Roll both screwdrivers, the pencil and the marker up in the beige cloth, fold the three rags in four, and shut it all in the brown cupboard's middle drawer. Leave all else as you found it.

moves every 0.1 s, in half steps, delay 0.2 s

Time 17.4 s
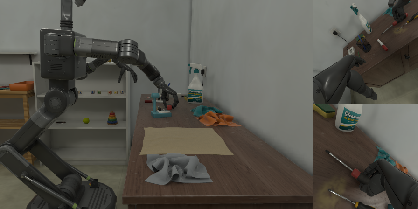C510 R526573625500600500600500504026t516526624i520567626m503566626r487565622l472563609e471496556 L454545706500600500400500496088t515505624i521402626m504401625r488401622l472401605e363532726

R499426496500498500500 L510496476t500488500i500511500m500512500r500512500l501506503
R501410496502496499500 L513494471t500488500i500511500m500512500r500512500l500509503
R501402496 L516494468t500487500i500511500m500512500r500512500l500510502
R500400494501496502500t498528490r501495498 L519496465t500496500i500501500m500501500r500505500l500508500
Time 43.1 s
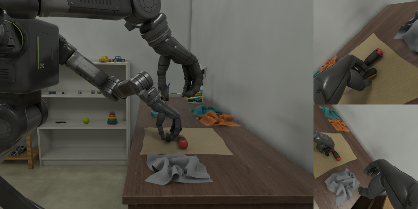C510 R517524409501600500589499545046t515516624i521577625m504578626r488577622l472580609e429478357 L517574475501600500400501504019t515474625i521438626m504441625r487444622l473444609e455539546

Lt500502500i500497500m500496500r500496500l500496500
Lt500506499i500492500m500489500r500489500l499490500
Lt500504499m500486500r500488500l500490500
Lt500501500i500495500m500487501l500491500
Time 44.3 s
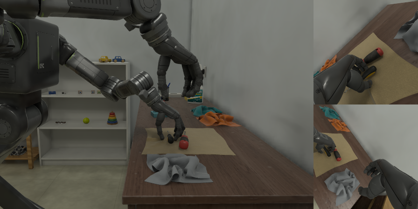C510 R517524409501600500589499545046t515516624i521577625m504578626r488577622l472580609e429478357 L517574475501600500400501504034t515477624i521429626m504426625r487429622l472427609e455539546

Lm500502500
Lm500502500
hold
hold
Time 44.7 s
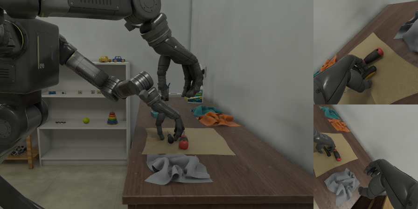C510 R517524409501600500589499545046t515516624i521577625m504578626r488577622l472580609e429478357 L517574475501600500400501504033t515477624i521429626m504428626r487429622l472427609e455539546

hold
L499490502
L499480502498500501500
L499458502499500502500
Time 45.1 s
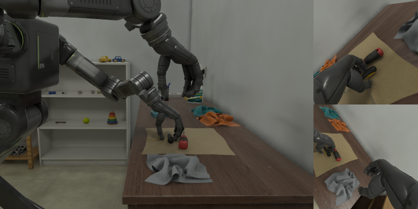C510 R517524409501600500589499545046t515516624i521577625m504578626r488577622l472580609e429478357 L517574475501600500400501504033t515477624i521429626m504429626r487429622l472427609e455539546

L499440504
L498426509500502500500
L497424518500508500500
L494436529500518500500
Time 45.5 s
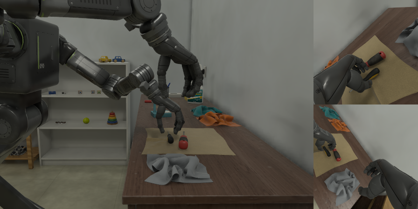C510 R517524409501600500589499545046t515516624i521577625m504578626r488577622l472580609e429478357 L517562476500600500400500505033t515477624i521429626m504429626r487429622l472427609e457536546

L495450539498528501500
L494460543498532501500
L494460545500534500500
L492460544500534500500e499476556
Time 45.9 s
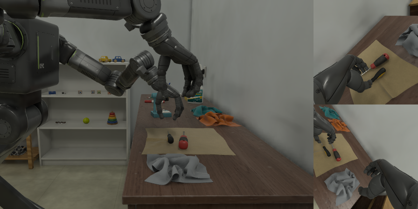C510 R517524409501600500589499545046t515516624i521577625m504578626r488577622l472580609e429478357 L516553483500600499403500523033t515477624i521429626m504429626r487429622l472427609e458533554

L492460544500534500500
L492462544500534500500
L492462546500534500500
L492462546500534500500
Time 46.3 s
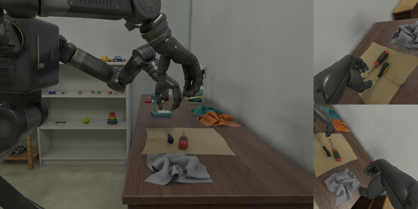C510 R517524409501600500589499545046t515516624i521577625m504578626r488577622l472580609e429478357 L515546491500600500410500545033t515477624i521429626m504429626r487429622l472427609e458528565

L494462545498532501500
L494462543498532501500
L494464543500534500500
L494470543500534500500
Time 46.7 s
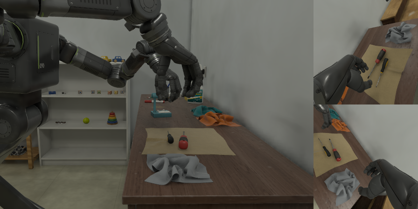C510 R517524409501600500589499545046t515516624i521577625m504578626r488577622l472580609e429478357 L514539498500600499421500561033t515477624i521429626m504429626r487429622l472427609e456525573

L495476541500534500500
L495480541498532501500
L495482539500532500500
L495484539500532500500
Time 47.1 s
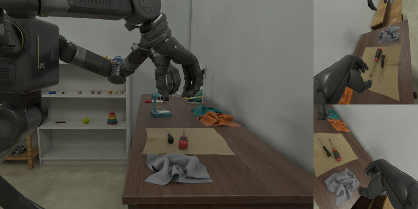C510 R517524409501600500589499545046t515516624i521577625m504578626r488577622l472580609e429478357 L513534507500600499439500579033t515477624i521429626m504429626r487429622l472427609e455522579

L496484538500534500500
L496484538500534500500
L495484539500534500500
L495484539500534500500
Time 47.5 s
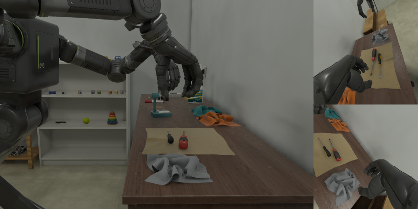C510 R517524409501600500589499545046t515516624i521577625m504578626r488577622l472580609e429478357 L512532514500600500458500591033t515477624i521429626m504429626r487429622l472427609e454519582

L495484539500534500500
L496484538500532500500
L496484537500532500500
L495484535500530500500
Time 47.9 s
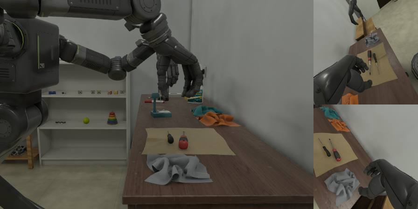C510 R517524409501600500589499545046t515516624i521577625m504578626r488577622l472580609e429478357 L512529521500600500479500598033t515477624i521429626m504429626r487429622l472427609e454517584

L496486530500526500500
L496490524500518500500
L496494516500512500500
hold
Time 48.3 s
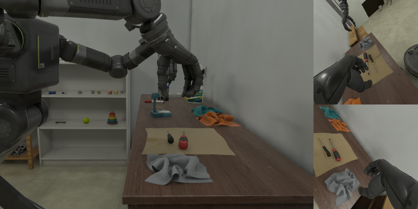C510 R517524409501600500589499545046t515516624i521577625m504578626r488577622l472580609e429478357 L511527526500600499494501600033t515477624i521429626m504429626r487429622l472427609e454514584

hold
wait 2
R499498504
R500496515506502500500
R499496527513504502500
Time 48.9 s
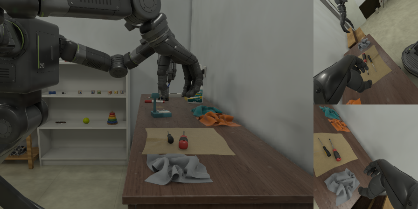C510 R517524409501600500589499545046t515516624i521577625m504578626r488577622l472580609e429478357 L511527527499600499496501600033t515477624i521429626m504429626r487429622l472427609e455514584

R499494542522508504500
R499492554528510504500
R501488568537512506500e513496509
R500484579546516510500e515494510
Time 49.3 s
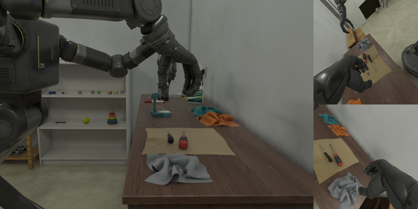C510 R517523419498599516592495540046t515516624i521577625m504578626r488577622l472580609e430478358 L511527527499600500496500600033t515477624i521429626m504429626r487429622l472427609e455514584

R501478589554518514500e517500510
R500472596561522518500e520500513
R501466599567526524500e523500514
R504460601575530530500e525504516
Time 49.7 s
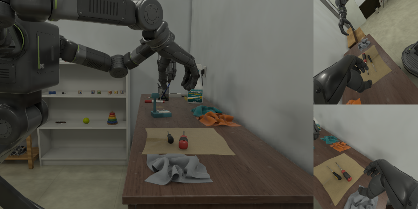C510 R518518437493586551597493525046t515516624i521577625m504578626r488577622l472580609e433478360 L511526527500600499496501600033t515477624i521429626m504429626r487429622l472427609e455514584

R505452598579532536500e526506518
R510446593585536542500e526506518
R515444583589538549500e530504518
R524442570594540558500
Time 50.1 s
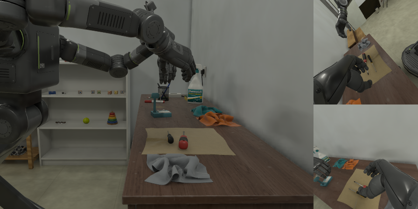C510 R519509455491552585600507506046t515516624i521577625m504578626r488577622l472580609e438478363 L511527527499600500496500600033t515477624i521429626m504429626r487429622l472427609e455514584

R534448553598544566500
R542458536601546571500
R551470517605550576500
R557486496607554582500
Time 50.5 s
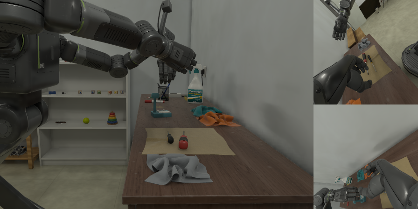C510 R527496467515482597584554497046t515516624i521577625m504578626r488577622l472580609e444480367 L511527527499600499496501600033t515477624i521429626m504429626r487429622l472427609e455514584

R559504475608558586500
R556522457605560584500e526510524
R549534446598560580500
R539536441590556574500
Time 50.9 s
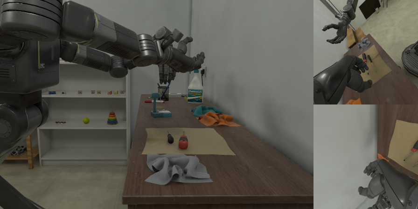C510 R541497460568449553546586524046t515516624i521577625m504578626r488577622l472580609e449483371 L511527527499600499496501600033t515477624i521429626m504429626r487429622l472427609e455514584

R529536442582552568500 L498496501
R518532445576548563500
R507524452571542559500e503506503
R499514461566538556500e496510495
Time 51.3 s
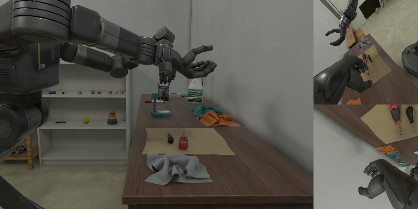C510 R548504449595468507523581554046t515516624i521577625m504578626r488577622l472580609e451483373 L511527527500600499496501600033t515477624i521429626m504429626r487429622l472427609e455514584

R493510469563532553500e497506497
R487506477560528549500e497504497
R481510485556528551500e496508495
R474514491553526554500e499512498
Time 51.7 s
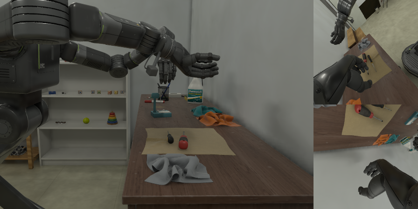C510 R547508441597512477513554583046t515516624i521577625m504578626r488577622l472580609e450484373 L511527527500600499496501600033t515477624i521429626m504429626r487429622l472427609e455514584

R470518498549524555500e502512501
R464524504546522558500e505512505
R456532513540520559500e512518511
R451532518534516561500e515522516
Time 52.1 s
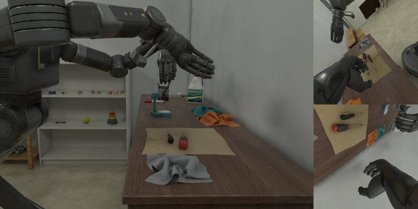C510 R540515440580554473511530595046t515516624i521577625m504578626r488577622l472580609e450487373 L511527527499600499496501600033t515477624i521429626m504429626r487429622l472427609e455514584

R444532522528512563500e515526516
R439530526526506561500e516526518
R437528526523502560500e516528518
R437520526520498555500e513526517
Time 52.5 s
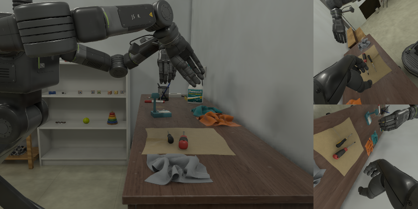C510 R530522444553582480509517598046t515516624i521577625m504578626r488577622l472580609e453491375 L511527527499600499496501600033t515477624i521429626m504429626r487429622l472427609e455514584

R438516524517496551500e514528519
R442508521515494546500e511524516
R449504517513494540500e511522516
R456500513509494533500e508520514
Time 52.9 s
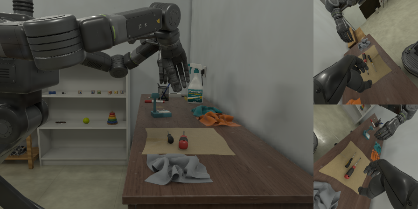C510 R517526449522597492503507600046t515516624i521577625m504578626r488577622l472580609e455496378 L511526527500600499496501600033t515477624i521429626m504429626r487429622l472427609e455514584

R463496510508494527500e508516512
R473496508508494521500e505512509
R480498504506496513500e504508505
R490498501502498506500e504504505
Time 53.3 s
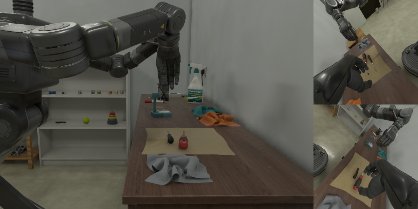C510 R509526452502600500497500600046t515516624i521577625m504578626r488577622l472580609e456499380 L511527527499600499496501600033t515477624i521429626m504429626r487429622l472427609e455514584

R494498500
R498498501500500500500
hold
hold
hold
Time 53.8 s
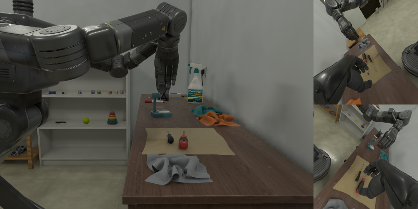C510 R508526452500600500497500600046t515516624i521577625m504578626r488577622l472580609e456500380 L511527527499600499496501600033t515477624i521429626m504429626r487429622l472427609e455514584

hold
R498498499
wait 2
B500501500
B500505500
B500510500
R499496502 B500516500
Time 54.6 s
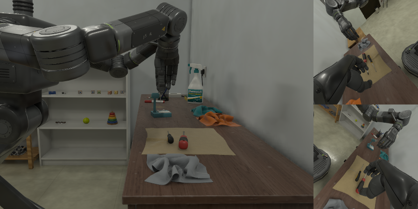C510 R508526452500600500497500600046t515516624i521577625m504578626r488577622l472580609e456500381 L511526528499600500496500600033t515477624i521429626m504429626r487429622l472427609e455514585

B500522500
B500527501
B500532501
B500537500
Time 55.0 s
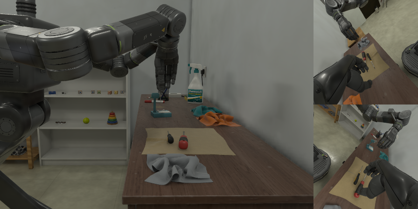C510 R508526463500600500497500600046t515516624i521577625m504578626r488577622l472580609e456500390 L511527538499600500496500600033t515477624i521429626m504429626r487429622l472427609e454514593

B500542500
B500546501
B499550501
B499554500
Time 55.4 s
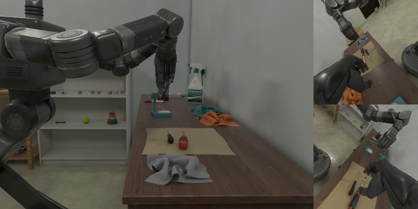C510 R508526481500600500497500600046t515516624i521577625m504578626r488577622l472580609e456500407 L511527556499600500496500600033t515477624i521429626m504429626r487429622l472427609e454514611

B500557500
B500560501
B500564501
B500567501
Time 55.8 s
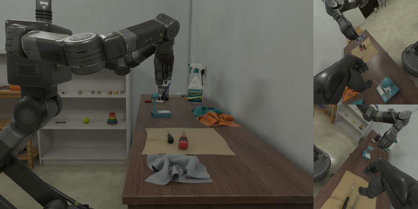C510 R508526502500600500496500600046t515516624i521577625m504578626r488577622l472580609e456500431 L510526578500600500496500600033t515477624i521429626m504429626r487429622l472427609e453514635

B500569501
B499570501
B499571501
B500572500
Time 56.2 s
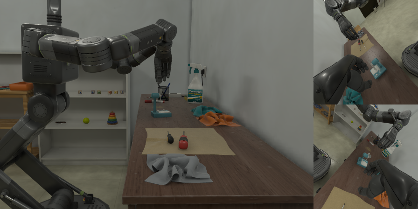C510 R507526536500600500496500600046t515516624i521577625m504578626r488577622l472580609e455500460 L510527611499600499495501600033t515477624i521429626m504429626r487429622l472427609e453514664

B500572500
B500573501
B500571501
B500570501
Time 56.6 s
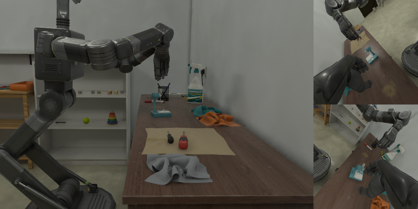C510 R507526567500600500496500600046t515516624i521577625m504578626r488577622l472580609e455500491 L509527642499600499495501600033t515477624i521429626m504429626r487429622l472427609e452514695

B499569501
B499568501
B500565501
B500563501
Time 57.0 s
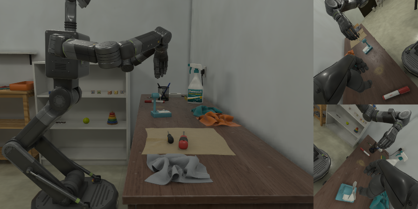C510 R506526593500600500496500600046t515516624i521577625m504578626r488577622l472580609e454500521 L508527668500600499495501600033t515477624i521429626m504429626r487429622l472427609e451514725

B500560501
B500556500
B500553500
B500549500
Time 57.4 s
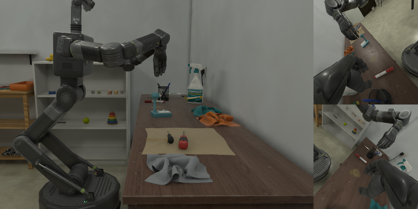C510 R505526619500600500496500600046t515516624i521577625m504578626r488577622l472580609e454500547 L507527695499600499495501600033t515477624i521429626m504429626r487429622l472427609e450514750

B500545501
B500540501
B499536500
B500531500
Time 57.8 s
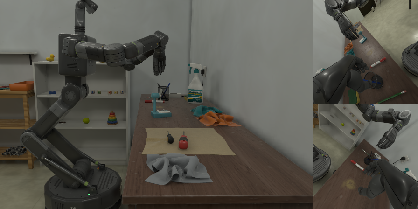C510 R505526641500600500495500600046t515516624i521577625m504578626r488577622l472580609e454500566 L507527716499600499495501600033t515477624i521429626m504429626r487429622l472427609e449514770

B500525500
B500519501
B500514500
B500510500
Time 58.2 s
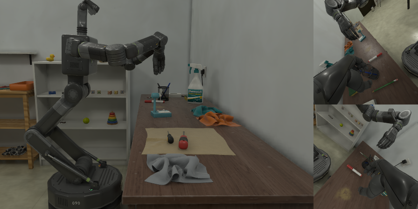C510 R505526651500600500495500600046t515516624i521577625m504578626r488577622l472580609e453500578 L506527727499600499495501600033t515477624i521429626m504429626r487429622l472427609e449514781

hold
hold
hold
hold
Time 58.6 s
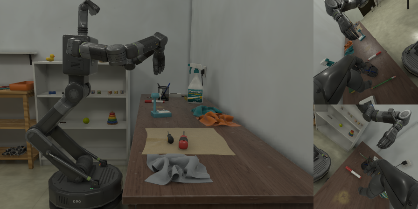C510 R504526653500600500495500600046t515516624i521577625m504578626r488577622l472580609e453500580 L506527728500600499495501600033t515477624i521429626m504429626r487429622l472427609e449514784

hold
hold
hold
Lt499504501i499495501m500504497r500501499
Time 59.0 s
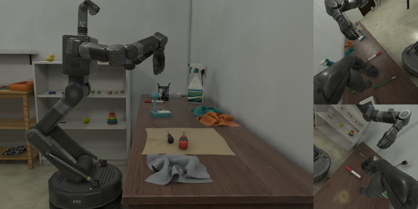C510 R504526652500600500495500600046t515516624i521577625m504578626r488577622l472580609e453500580 L506527728499600499495501600033t515477624i521429626m504429626r487429622l472427609e449514784

Lt500514502i498484502m500517486r501512493l502506498
Lt500526501i496474500m501524470r502527476l505521489
Lt500529498i495473497m502521457r502529456l507534469
Lt500522497i496481496r503518457l505527459
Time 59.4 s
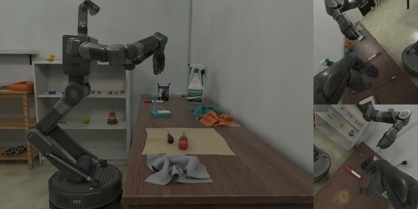C510 R504526652500600500495500600046t515516624i521577625m504578626r488577622l472580609e453500580 L506527728499600499495501600051t515495626i518408627m505451603r488450606l475443603e449514784

Lm501503483r501504470l502511464
Lm500501494l500501483
Lm500500496r500499496l500498494
Rt500503500i500497500m500497499r500498500l500498500 Lt500494501i500503501r500499498l500499497
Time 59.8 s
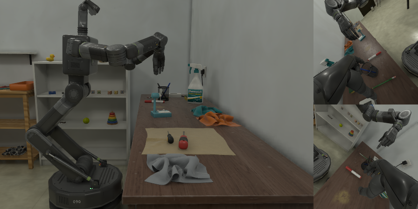C510 R504526652500600500495500600046t515516624i521577625m504578626r488577622l472580609e453500580 L506527728500600499495501600071t515512623i515394624m506457577r490460567l478462563e449514784

R499500502t500507499l500497500 Lt500489502i500508502
R497504505t500502500i500498500l500498500 L498500501t500487501i500511502r500500499
R497512511t500507499i500496499m500498500l500499500 L496502501t500489498i500513500
R495516518500502500500t500499501i501500500m500500501 L496504501t500490493i500511495
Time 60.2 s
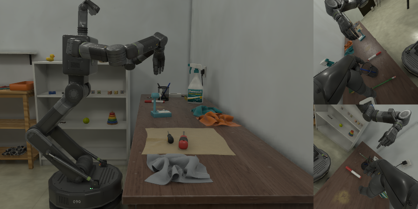C510 R504526653500600500495500600039t515521624i521574625m504575625r488576622l472577609e453500580 L506527728500600499495501600057t515502625i515402626m506457575r490460566l478461560e449514784

R495522524i500501500 L494504502t500490486i500510489
R495524526500502500500 L494504502500502500500t501490484i501511483
R497526526500502500500 L494506502t501491488i501510487
R497526526 L494506502t501488494i501510493
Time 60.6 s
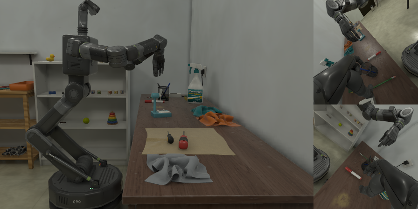C510 R504531657500600500497500600040t515520625i521574625m504575626r488576622l472577609e454502582 L506528728500600499495501600033t516486610i516421611m506457575r490460566l478461560e448515784

R495526526500502500500 L494506502t501489498i501510498
R496528528500502500500 L494504502t501489500i501511500
R495528526 L496506501t500500499i500502499m500500499l501500499
R495526526500502500500 L496506501t499505500i500501500l501500500
